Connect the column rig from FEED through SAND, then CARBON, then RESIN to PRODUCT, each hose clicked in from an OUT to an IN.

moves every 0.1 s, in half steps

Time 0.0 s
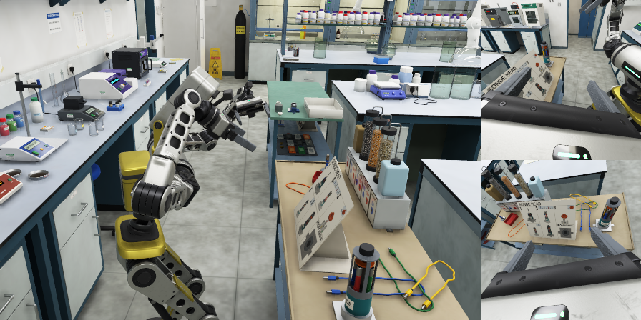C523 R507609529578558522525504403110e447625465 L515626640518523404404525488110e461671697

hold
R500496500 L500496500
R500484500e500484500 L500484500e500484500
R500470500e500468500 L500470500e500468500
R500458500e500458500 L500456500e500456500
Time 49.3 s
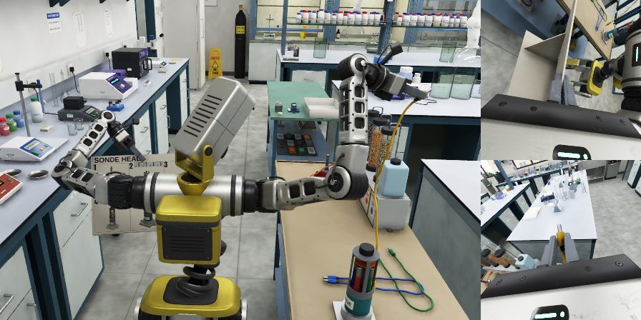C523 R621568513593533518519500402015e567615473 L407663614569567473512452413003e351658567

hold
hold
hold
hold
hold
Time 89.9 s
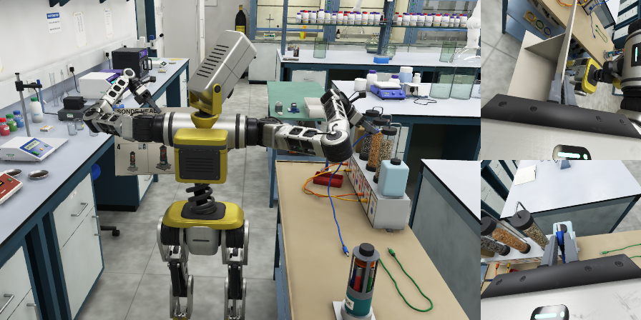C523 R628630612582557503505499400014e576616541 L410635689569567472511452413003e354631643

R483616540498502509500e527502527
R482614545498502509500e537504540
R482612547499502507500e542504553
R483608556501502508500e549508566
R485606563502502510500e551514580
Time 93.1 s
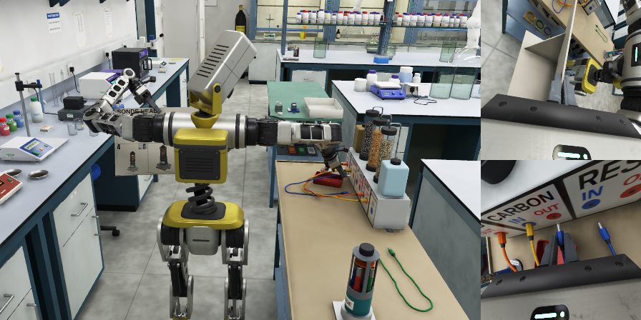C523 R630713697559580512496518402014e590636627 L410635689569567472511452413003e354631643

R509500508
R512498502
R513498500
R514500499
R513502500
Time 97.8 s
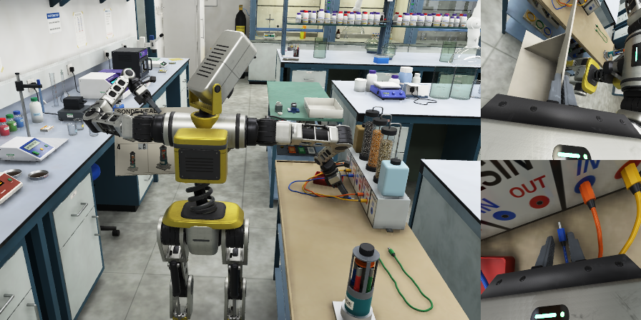C523 R626723663557581491485499401027e596634611 L410635689569567472511452413003e354631643

R517526495
R507516498
R501504498500500500473
hold
hold
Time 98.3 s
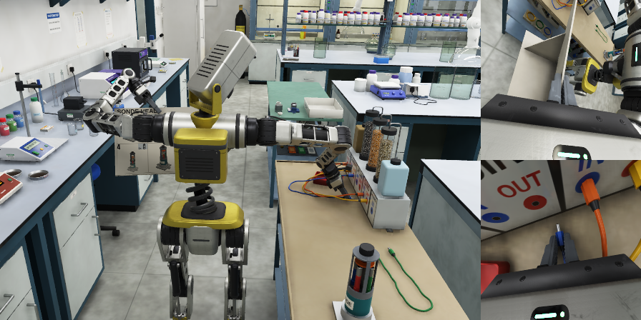C523 R628726663557581491485499401014e596635612 L410635689569567472511452413003e354631643

hold
hold
hold
R498476512503498500500
R497452529507496498500
R499442556515490497500
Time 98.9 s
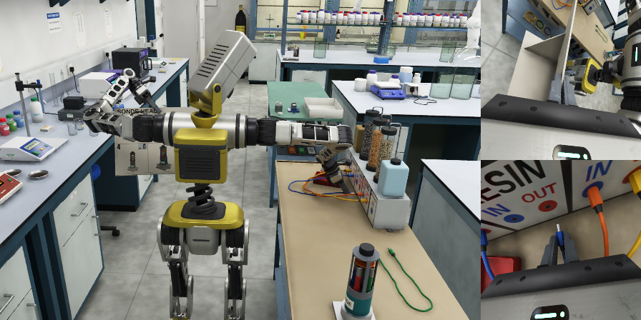C523 R627720667558581495487503401014e597633611 L410635689569567472511452413003e354631643

R501448575523486498500
R503464572523486498500
R507482555517490498500e498494512
R507494529
R502498510
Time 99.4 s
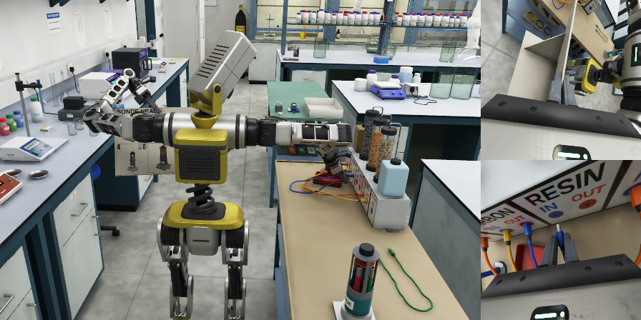C523 R628713681559580512496517402014e596632612 L410635689569567472511452413003e354631643

hold
hold
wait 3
R510500500502500501500
R520500501
R523498501
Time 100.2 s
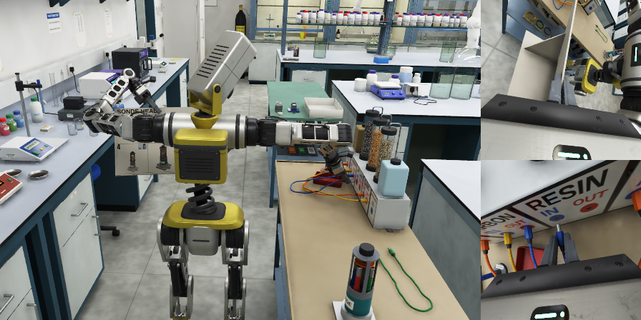C523 R631713681559580512496518402014e596632612 L410635689569567472511452413003e354631643

R518498500
R514500499
R511500499
R511500499
R514500499
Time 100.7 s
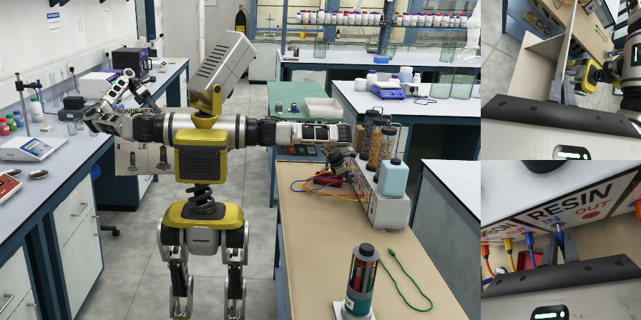C523 R634713681558580512496518402014e596632612 L410635689569567472511452413003e354631643

R521498499
R524498499
R524498499
R524498499
R527498499
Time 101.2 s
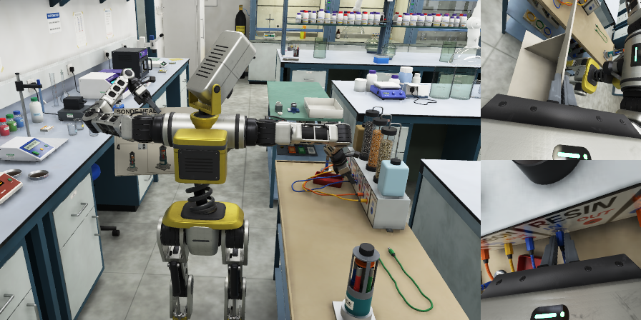C523 R637713681557581512496517402014e596632613 L410635689569567472511452413003e354631643

R527498499
hold
hold
R511498499
R503498500501500496500
R497498500
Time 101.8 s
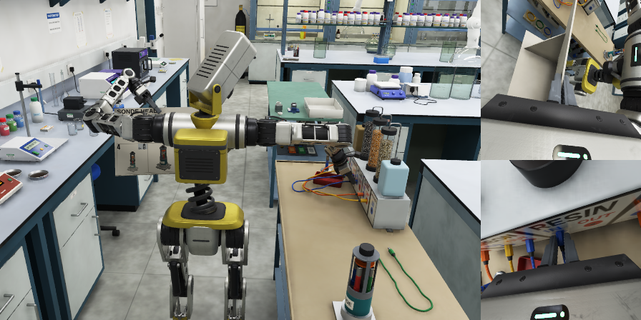C523 R637713681557581512496518402014e596632612 L410635689569567472511452413003e354631643

R493498499
hold
hold
R497498500500500500513
R497496497502500501514
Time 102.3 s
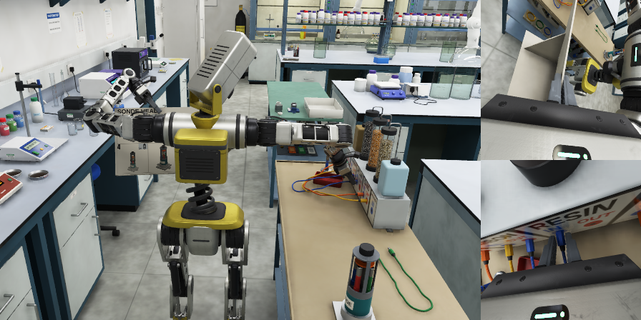C523 R637713681559580513497518402027e596632612 L410635689569567472511452413003e354631643

R488480490505498504500
R473462476509496505500
R462444451519492505500
R458438425527488504503
R463448403534486502500
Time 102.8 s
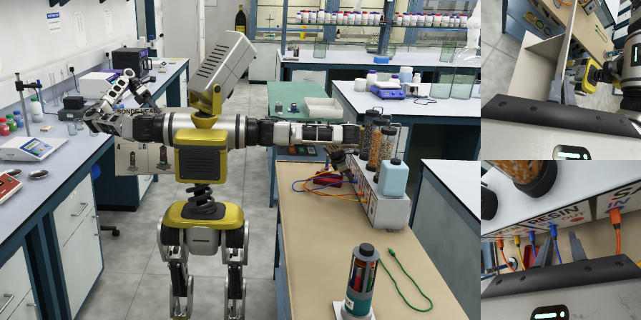C523 R630702671555579527501531405031e599626592 L410635689569567472511452413003e354631643

R469464392536480501500e472456335
R477486383525468497500e453462343
R483502378512456492500e440464361
R491514374499448486500e436466386
R497520374491446482500
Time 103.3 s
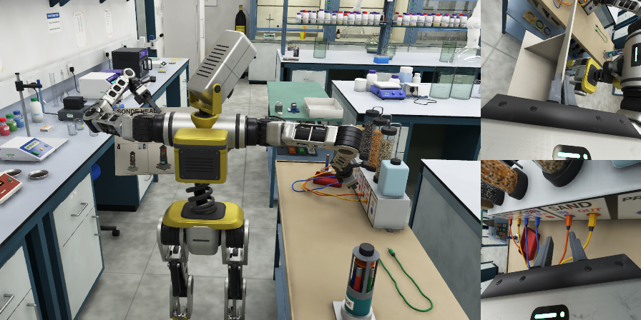C523 R625698643546570554528547416031e587616554 L410635689569567472511452413003e354631643

R503526373487448481500
R504526372484450482500
R506526373483450483500
R506526373483452486500
R507524371482452488500
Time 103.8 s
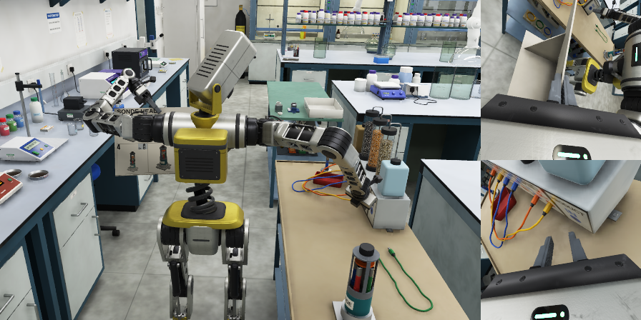C523 R625705605528572563574526438031e572614538 L410635689569567472511452413003e354631643

R507522371482454488500e475506480
R507518371484454487500e486518486
R507516371486454489500
R506514369486454491500
R505514370489456491500
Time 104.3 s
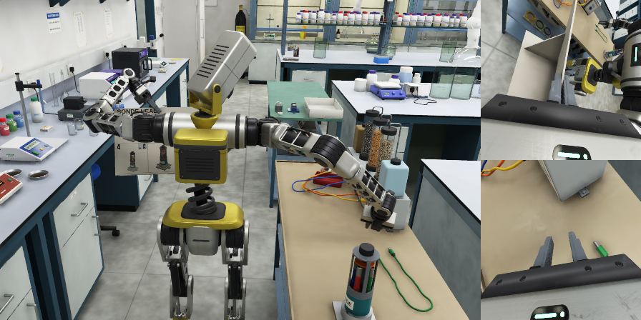C523 R627710570509579560596510473031e568619534 L410635689569567472511452413003e354631643

R506512379490456490500
R505510393493456489500
R503508427496464492500
R500508462501474493500
R500504487501486496500
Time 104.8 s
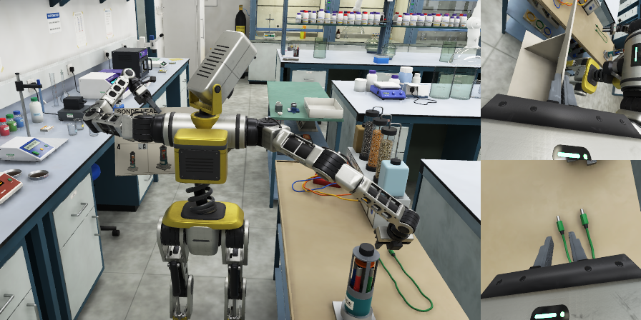C523 R628713546496582558600501507031e571632537 L410635689569567472511452413003e354631643

hold
R502500501
hold
R500502503
R500514516500498500500
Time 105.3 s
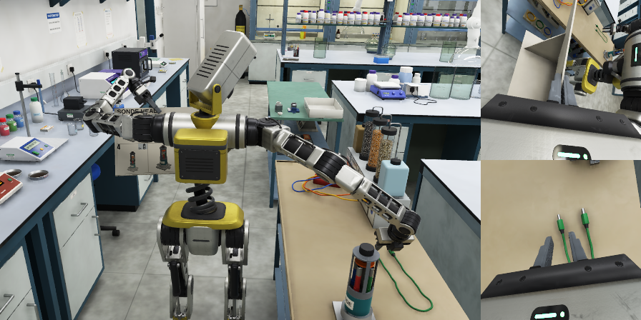C523 R628713546495582557600500509031e572633537 L410635689569567472511452413003e354631643

R499526530
R498536537499498502500
R496540533499498502500
R499538527500498500500
R499532520
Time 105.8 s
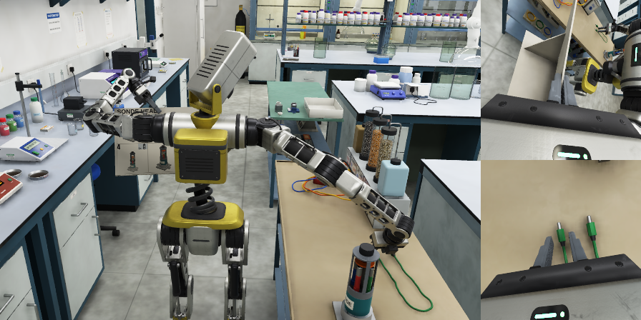C523 R627722554493582557599501511031e573637539 L410635689569567472511452413003e354631643

R500526513
R498522509
R499512504
R500504500500500500469
hold
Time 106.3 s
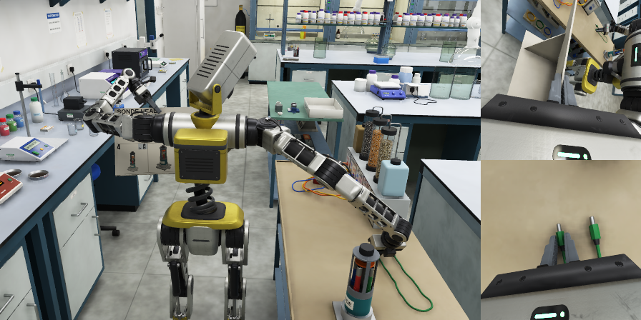C523 R627726556494582557599501511014e573640540 L410635689569567472511452413003e354631643

R500500500
hold
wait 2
R485488519498508506500
R470476540496518515500
R459468560494528523500
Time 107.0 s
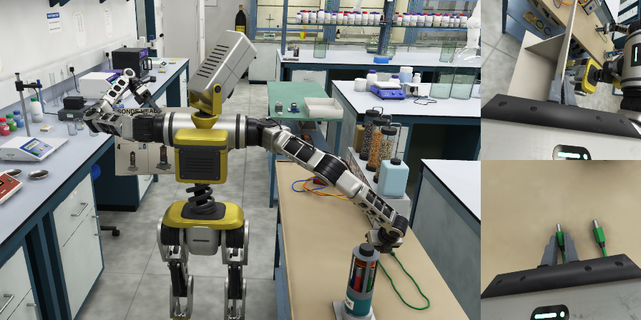C523 R625725559493582556600504507014e572634537 L410635689569567472511452413003e354631643

R455468574491536526500e501414496 Le500498500
R457474578488542524500e511410509
R464478576485544521500e516418521
R472480573485546519500e523430532
R480484569484548513500
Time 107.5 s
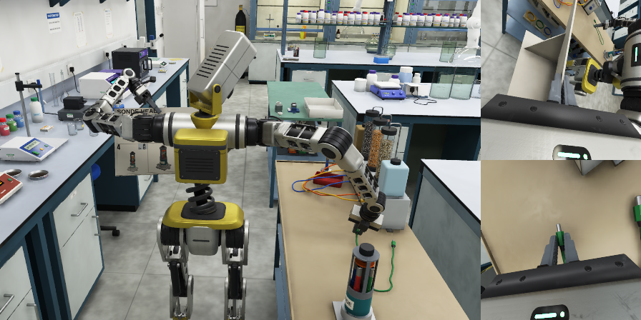C523 R614717580496588548591524465014e575612540 L410635689569567472511452413003e354631643

R487488564485550509500
R492490561486552504500
R500492554489550501500
R502494548491546498500
R507496542492542494500
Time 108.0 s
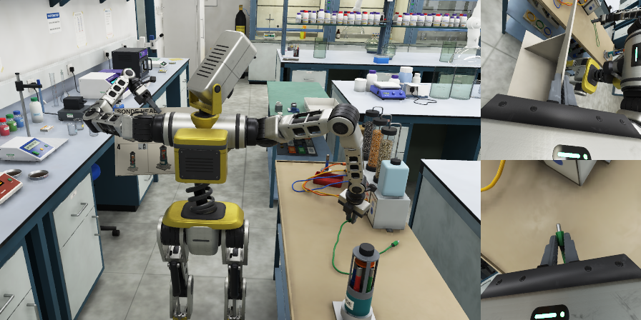C523 R612715594510592537567521429014e583598555 L410635689569567472511452413003e354631643

R509496536495540491500
R510496532499538489500
R513496529500536487500
R515498525500532487500
R514500524500528487500
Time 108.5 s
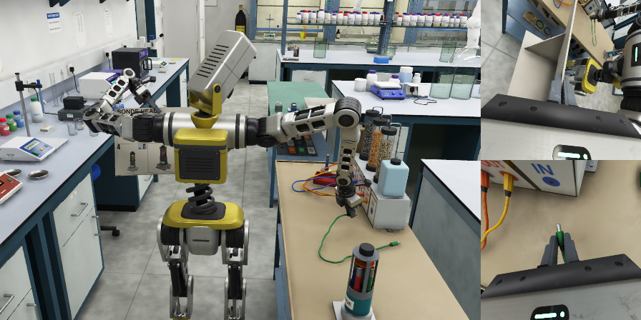C523 R615714604532591526537513408014e587596565 L410635689569567472511452413003e354631643

R514500521502528488500
R513498519503526487500
R516498515503524487500
R516500515504522488500
R516500515505520491500
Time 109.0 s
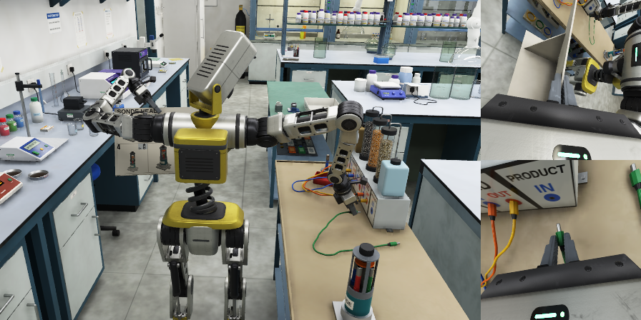C523 R619713609548586519516513402014e590601568 L410635689569567472511452413003e354631643

R516500513503520490500
R517500511503520490500
R518500510505518491500
R519498508505514494500e504516498
R518498507504512495500
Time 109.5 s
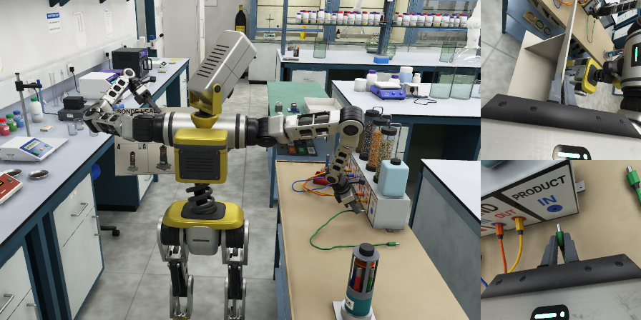C523 R624713612557581513500516401014e593605570 L410635689569567472511452413003e354631643

R513500503503508497500
hold
hold
hold
R513498500
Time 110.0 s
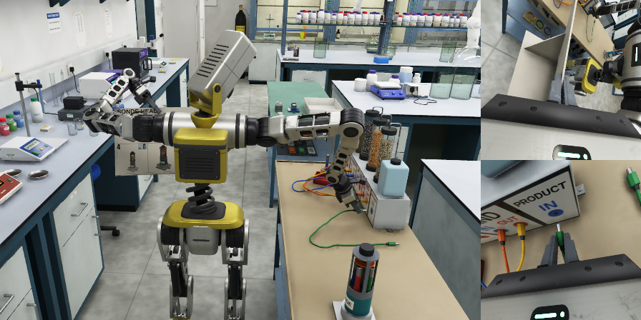C523 R625713612559580512497517402014e593606570 L410635689569567472511452413003e354631643

R523498501502502501500
R523498501
R517500498
R514500499
R511500499
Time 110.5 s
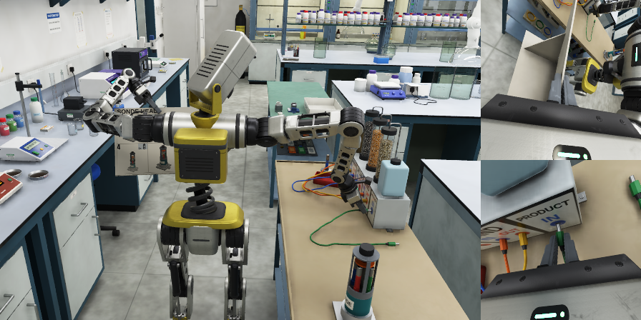C523 R630713612558580512496518402014e593606571 L410635689569567472511452413003e354631643

R513500500
R513500500
R517498498
R521498499
R527500499
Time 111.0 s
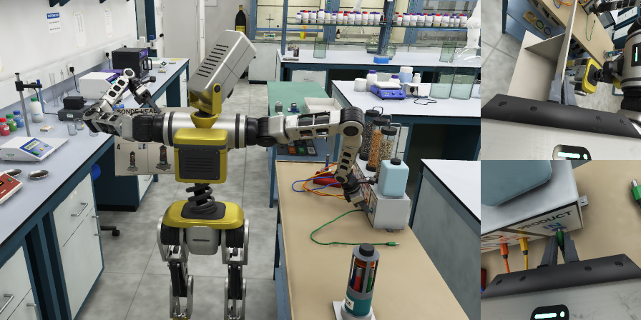C523 R634713612557581512496518402014e593606571 L410635689569567472511452413003e354631643

R524500499500500497500
R527500499
R528500500
hold
hold
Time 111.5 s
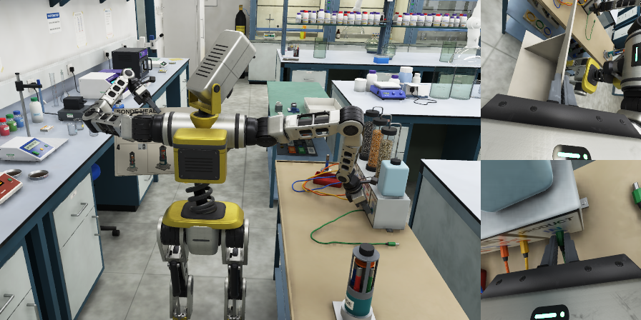C523 R635713612556582512496517402014e593606572 L410635689569567472511452413003e354631643

R511500499
R503498500
R497498500
R494498501
R493498499
